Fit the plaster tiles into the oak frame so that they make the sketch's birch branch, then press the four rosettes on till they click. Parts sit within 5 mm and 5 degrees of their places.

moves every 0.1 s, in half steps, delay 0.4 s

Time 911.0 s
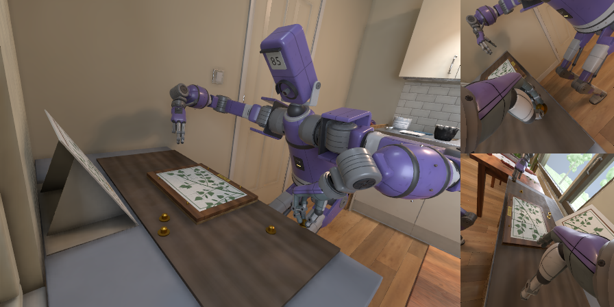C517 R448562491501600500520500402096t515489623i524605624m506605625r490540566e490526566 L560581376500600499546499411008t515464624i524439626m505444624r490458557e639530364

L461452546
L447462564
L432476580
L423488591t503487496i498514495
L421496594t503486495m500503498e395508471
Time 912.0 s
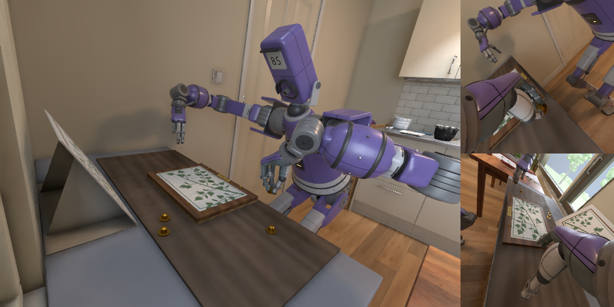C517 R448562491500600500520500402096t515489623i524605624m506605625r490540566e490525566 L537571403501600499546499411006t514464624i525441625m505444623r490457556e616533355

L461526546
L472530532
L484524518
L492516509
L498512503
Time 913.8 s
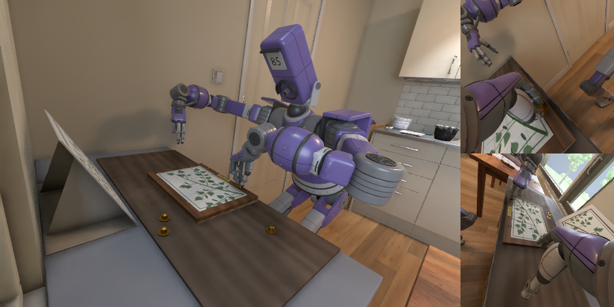C517 R448562491501600500520500402096t515489623i524605624m506605625r490540566e490526566 L517580427501600499546499411006t514463624i523440625m505444623r490457556e581538356

L501524498
Lt503479492i499510497
hold
L500510496
L502500497
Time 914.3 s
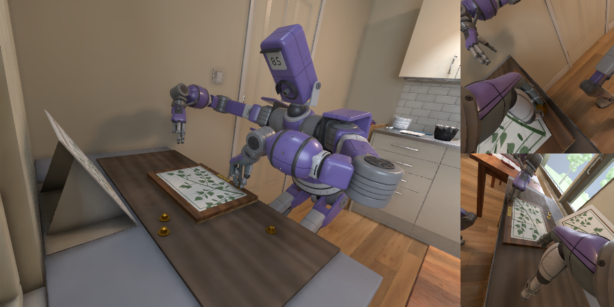C517 R448562491500600500520500402096t515489623i524605624m506605625r490540566e490526566 L517583428501600500546500411006t514465624i523441625m505446623r490457556e581540357

L501498498
hold
Lt502481493m500505497
hold
hold
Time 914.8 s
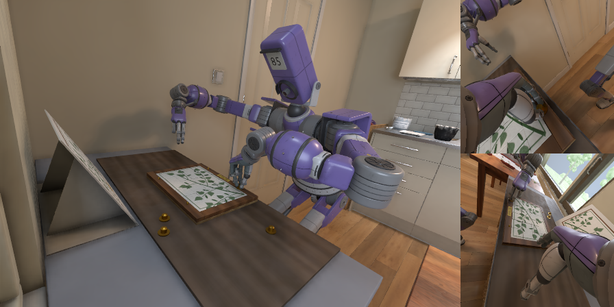C517 R448562491501600500520500402096t515489623i524605624m506605625r490540566e490526566 L517583427501600500546500411006t515464624i524441625m506446623r490457556e581540356

Lt501490497i499506498m500502499
Lt500500499i500501500m500500501
Lt500501500i500499500m500499500
Lt500501500i500498500m500498500
Lt500501500i500497500
Lt500502500i500497500m500497500
Lt500503500i500496500m500496500
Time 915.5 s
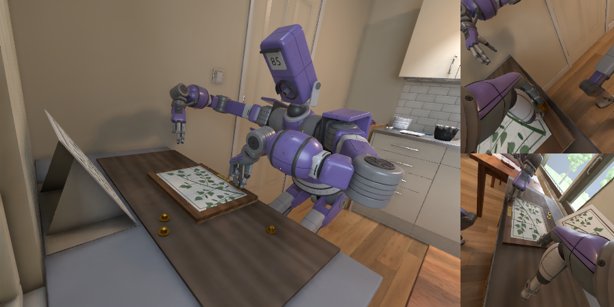C517 R448562491501600500520500402096t515489623i524605624m506605625r490540566e490526566 L517583427501600500546499411008t514465624i524440626m506444624r490457556e581540356

hold
Li499500500r500501502
Lt501502500i500501500m500498501r500501505
L500496500i500501500m500498501r500502506
L500490500m501498501r500502506
L500480500r500501505
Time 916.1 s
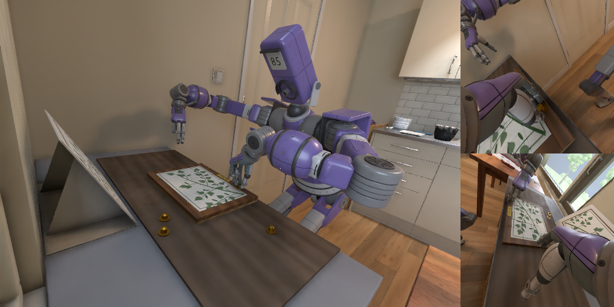C517 R448562491501600500520500402096t515489623i524605624m506605625r490540566e490526566 L517583427502600500546499411016t514469624i524435625m506439624r490457557e581540356

L500470500m500499501e498478499
L503468492500498500500t500502500i500498500m500497500
L508476477500494500500m500497500
L519484455500486500500
L528486430500480500500
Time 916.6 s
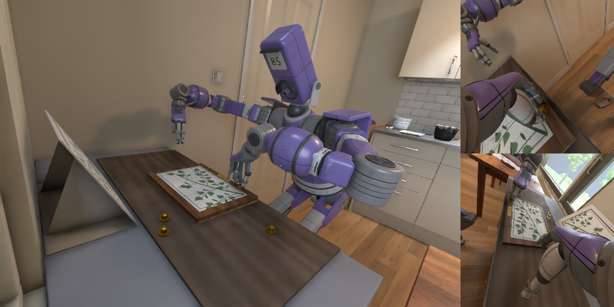C517 R448562491501600500520500402096t515489623i524605624m506605625r490540566e490526566 L517580427502600500546499411019t515470624i524436625m506437625r490460565e581539356

L536488407500474500500
L541494391499468502500
L546500383499464502500
L546504383500466500500
L542510394500470500500
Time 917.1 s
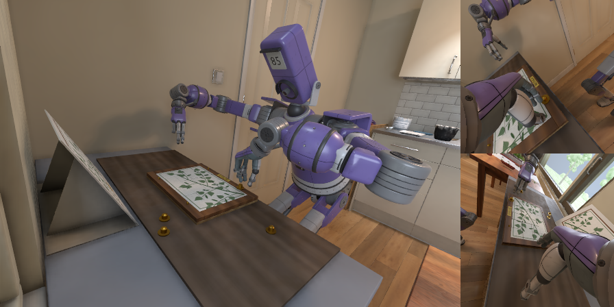C517 R448562491501600500520500402096t515489623i524605624m506605625r490540566e490525566 L522574415501600500556499417023t515472624i524434625m506434625r490460566e591535354

L534518410500474500500
L527528432500480500500
L521538449498484499500
L512536467498490499500
L505526482
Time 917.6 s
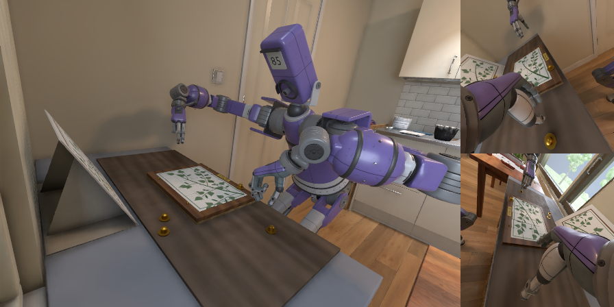C517 R448562491501600500520500402096t515489623i524605624m506605625r490540566e490525566 L533575386500600500578500437023t515472624i524434625m506434625r490460566e621533356

L503514492500498500500
hold
hold
hold
hold
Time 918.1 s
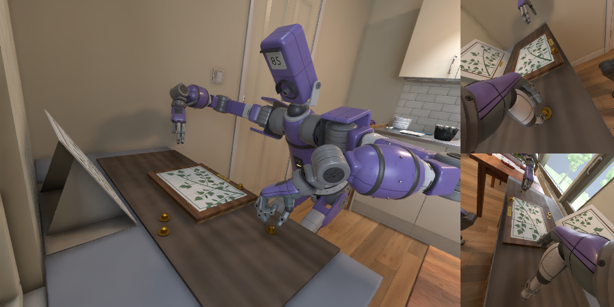C517 R448562491501600500520500402096t515489623i524605624m506605625r490540566e490525566 L537583376500600500584500445023t515472624i524434625m506434625r490460566e629533359

hold
L502510501
L501520503
L502522501
L500520500
L500514500500498500500
L500508500
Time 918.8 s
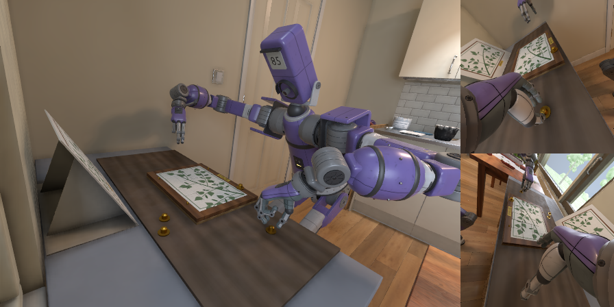C517 R448562491501600500520500402096t515489623i524605624m506605625r490540566e490525566 L537584376500600500584500446023t515472624i524434625m506434625r490460566e629533359

hold
hold
Lt500497500i500503500m500502500
Lt500495500i500505500m500505500
Li500505500
